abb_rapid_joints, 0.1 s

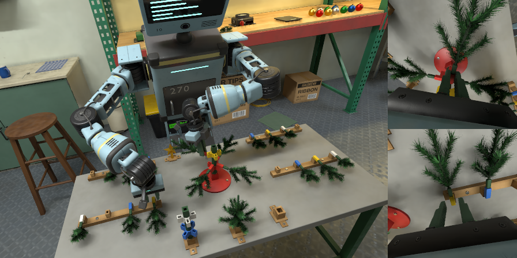R joints 97 40 -89 80 88 -89 40, 508 -269 80, -26 0 -97, 0 -100 0, 30. L joints 112 4 -102 104 78 -87 -34, 392 -26 148, 13 13 -98, -71 71 0, 11. Torso joints 425. Base. Camera 1113 -186 769, -82 15 -56, 24 97 -9
T_ROB_R: MoveAbsJ [96.7,40.2,-89.2,80.5,87.7,-88.5,40.2], vmax, fine, tool0;
T_ROB_R: g_MoveTo 29.8;
T_ROB_L: MoveAbsJ [111.7,4.4,-102.1,104.3,78.2,-87.4,-33.6], vmax, fine, tool0;
T_ROB_L: g_MoveTo 10.8;
Set_torso [425.3];
Set_base [0.0,0.0,0.0];

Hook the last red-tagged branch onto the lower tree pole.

T_ROB_L: MoveAbsJ [111.3,4.6,-102.3,103.5,77.7,-87.0,-34.2], vmax, fine, tool0;
T_ROB_L: g_MoveTo 0.0;
